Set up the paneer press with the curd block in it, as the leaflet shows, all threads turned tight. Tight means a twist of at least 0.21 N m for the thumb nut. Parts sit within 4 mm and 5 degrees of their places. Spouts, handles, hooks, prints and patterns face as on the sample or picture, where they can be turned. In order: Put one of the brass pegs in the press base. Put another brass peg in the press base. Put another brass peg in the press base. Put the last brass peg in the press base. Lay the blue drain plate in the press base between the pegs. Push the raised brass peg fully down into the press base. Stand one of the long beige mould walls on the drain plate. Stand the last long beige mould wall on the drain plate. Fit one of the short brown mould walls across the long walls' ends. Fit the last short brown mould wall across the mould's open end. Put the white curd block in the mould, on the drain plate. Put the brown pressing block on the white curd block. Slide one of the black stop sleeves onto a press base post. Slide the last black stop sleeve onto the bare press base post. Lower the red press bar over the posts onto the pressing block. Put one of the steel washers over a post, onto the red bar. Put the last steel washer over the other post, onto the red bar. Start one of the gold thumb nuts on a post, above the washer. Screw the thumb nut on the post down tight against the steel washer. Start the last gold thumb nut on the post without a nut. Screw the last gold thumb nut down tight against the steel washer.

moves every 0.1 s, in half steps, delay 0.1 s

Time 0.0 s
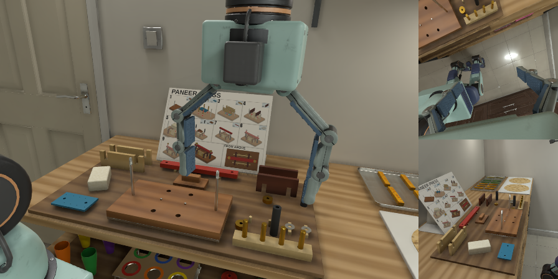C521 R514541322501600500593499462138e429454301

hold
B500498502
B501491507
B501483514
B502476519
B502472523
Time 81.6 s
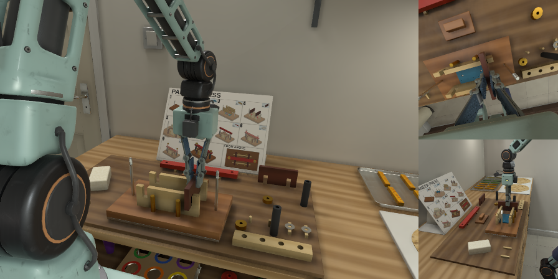C521 R495585405500600500597500474011e460460346

R500510500
R500510500
R500510500
R500510500
R500510500
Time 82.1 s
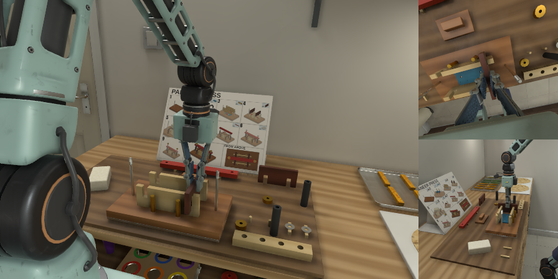C521 R496588405500600500597500474011e460461348

R500510500
R500510500
R500510500
R500510500
R500510500
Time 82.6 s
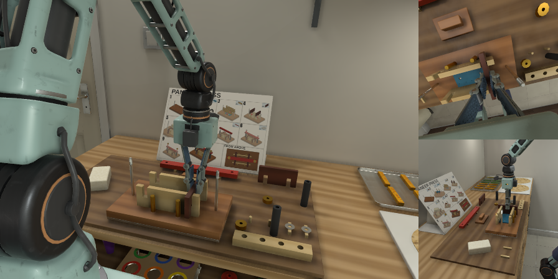C521 R496591405500600500597500474011e461461350

hold
R500500500
hold
hold
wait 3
R500498500500500500513
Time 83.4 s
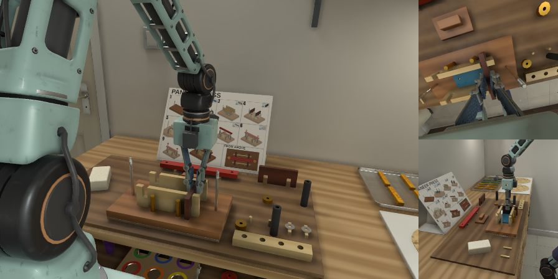C521 R496591405500600500597500474011e461462350

hold
hold
hold
hold
hold
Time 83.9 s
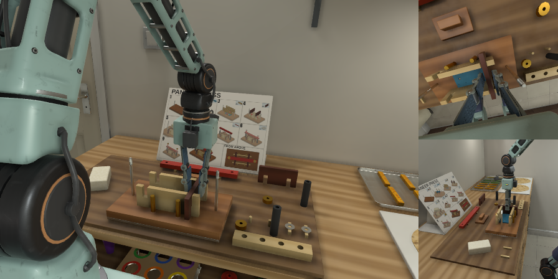C521 R496591405500600500597500474024e461462350

hold
hold
R500486500
R500472500
R500462500
R503462504500502500500
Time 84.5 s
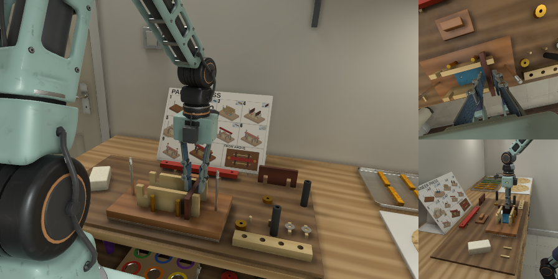C521 R496587405500600500597500474024e460461348

R515474515500512500500
R529486531500524500500
R549496553500540500500
R565498570500552500500
R576500579500560500500
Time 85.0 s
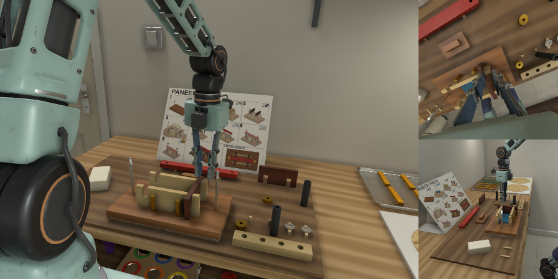C521 R504582413500600500588500452024e461462351

R581502579500564500500
R586502577501568498500
R591502573501566498500
R594500566501566498500
R599500561502566496500
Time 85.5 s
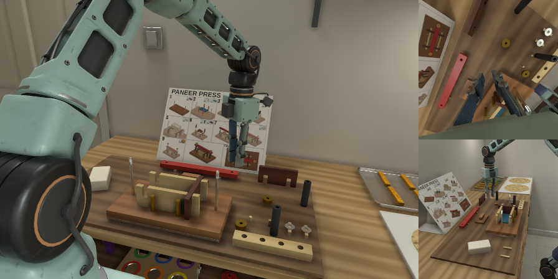C521 R527582434500600499544499410024e470478372

R601502558502564496500
R603506554504564497500
R594520545503556499500
R580532537503548499500
R554534526504534497500
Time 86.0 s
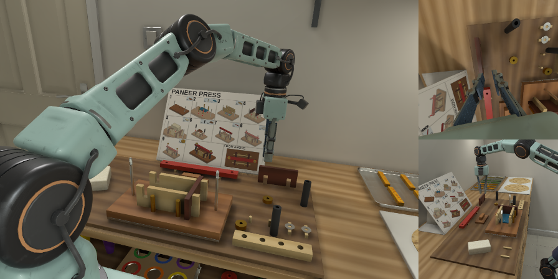C521 R553585448500600499487499401024e490505385

R530526516504518497500
R513510509503508499500
hold
hold
hold
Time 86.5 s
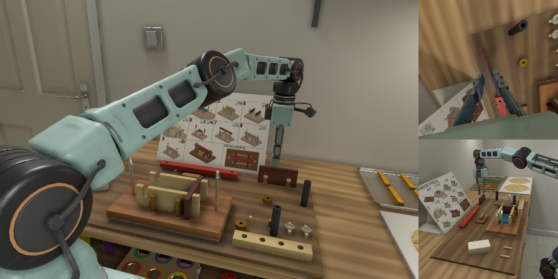C521 R559590451500600500474500403024e500520385

hold
hold
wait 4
R500510500
R500520500
R500532500
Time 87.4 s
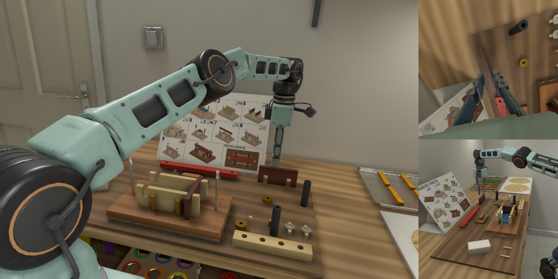C521 R559590451501600500474500403024e500520385

R500536500
R500532500
R500524500
R500512500
hold
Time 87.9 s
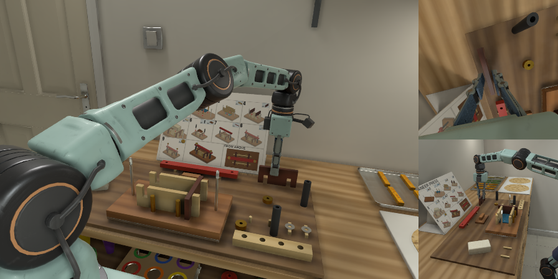C521 R559598451500600500474500403024e499522386

hold
R500500500500500500476
hold
R500500500
hold
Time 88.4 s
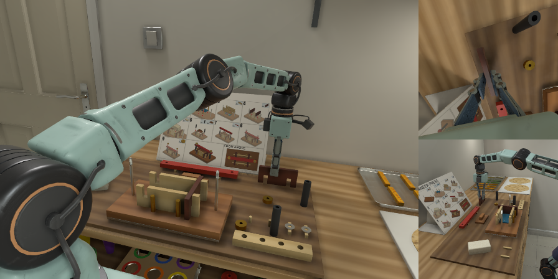C521 R559599451500600500474500403012e499522386

hold
hold
hold
hold
R498488499500498500500
R492476498500496500500
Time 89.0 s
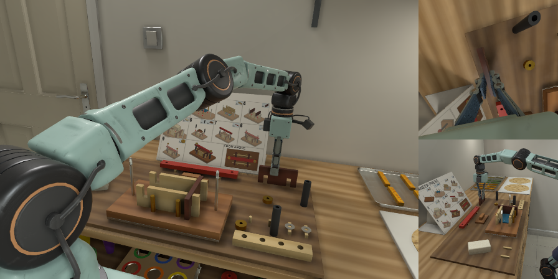C521 R559599451500600500474500403011e499522386

R478458491500490500500
R462444482500482500500
R447426476500476500500
R436420471498470499500
R427424466497466501500e429408476
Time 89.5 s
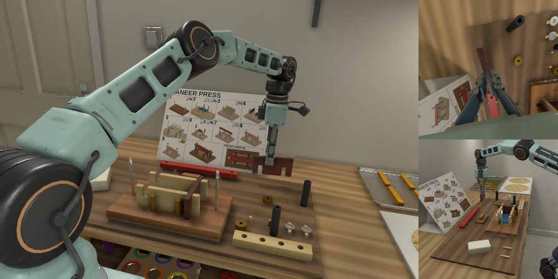C521 R551586447500600501487501401011e490505385

R419434464497462501500
R411456460499456502500
R405476457499454502500
R399490456497452501500
R397498455497452501500
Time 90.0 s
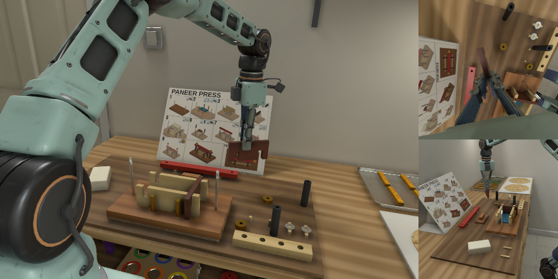C521 R529572437500600501525501403011e470480374

R399500456499452502500
R399500456499450502500
R397498455497450501500
R397498455499452502500
R400500454499452502500
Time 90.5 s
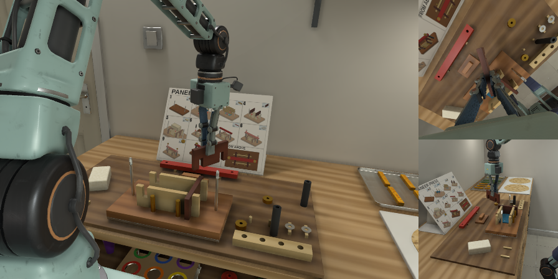C521 R500571425500600501566500425011e458465357

R402500455499452502500
R401500457499452502500
R406500460499456502500
R425502467499464502500
R448506475499474502500
